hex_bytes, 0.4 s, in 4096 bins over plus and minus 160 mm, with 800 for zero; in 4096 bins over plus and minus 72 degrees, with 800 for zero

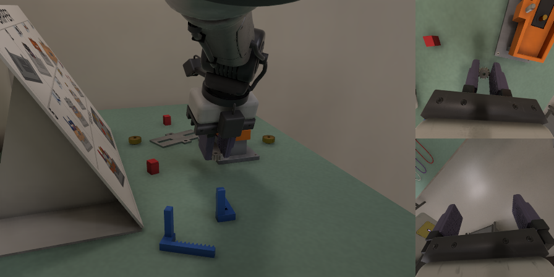R 414 -57 588, -12 99 -8, 15 10 98, 94. L 13 217 576, -13 93 34, 94 0 35, 22. Base. Camera 264, 0 33 94, 100 -1 0

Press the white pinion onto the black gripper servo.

800800800800800800000A588E05F48DB7A051DFCA800800800
